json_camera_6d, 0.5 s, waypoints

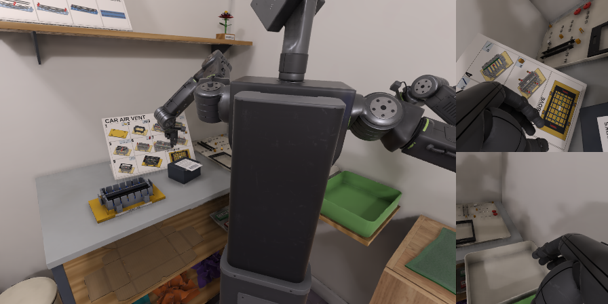R 480 -95 813, -55 75 36, 9 -38 92, 81, tips 13 -10 103, 18 89 104, 3 90 105, -11 90 102, -24 88 86. L -268 -38 1121, -14 86 49, -4 49 -87, 11, tips 13 -27 105, 20 -51 106, 5 -51 105, -8 -34 55, -18 -34 49. Base. Camera 578, 4 -92 -40
{"right": {"position": [0.480, -0.095, 0.813], "rotation": [-0.829, -0.541, -0.142, 0.088, -0.376, 0.923], "gripper": 0.081, "thumb": [0.013, -0.010, 0.103], "index": [0.018, 0.089, 0.104], "middle": [0.003, 0.090, 0.105], "ring": [-0.011, 0.090, 0.102], "little": [-0.024, 0.088, 0.086]}, "left": {"position": [-0.268, -0.038, 1.121], "rotation": [0.990, 0.136, 0.034, -0.037, 0.487, -0.872], "gripper": 0.011, "thumb": [0.013, -0.027, 0.105], "index": [0.020, -0.051, 0.106], "middle": [0.005, -0.051, 0.105], "ring": [-0.008, -0.034, 0.055], "little": [-0.018, -0.034, 0.049]}, "base": [0.000, 0.000, 0.000]}

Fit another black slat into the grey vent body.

{"right": {"position": [0.481, -0.095, 0.813], "rotation": [-0.829, -0.542, -0.142, 0.087, -0.376, 0.923], "gripper": 0.081, "thumb": [0.013, -0.010, 0.103], "index": [0.018, 0.089, 0.104], "middle": [0.003, 0.089, 0.105], "ring": [-0.011, 0.090, 0.102], "little": [-0.024, 0.088, 0.086]}, "left": {"position": [-0.267, -0.038, 1.122], "rotation": [0.990, 0.137, 0.034, -0.037, 0.487, -0.873], "gripper": 0.012, "thumb": [0.013, -0.027, 0.105], "index": [0.020, -0.052, 0.106], "middle": [0.005, -0.050, 0.105], "ring": [-0.008, -0.034, 0.055], "little": [-0.018, -0.034, 0.049]}, "base": [0.114, 0.019, -0.253]}
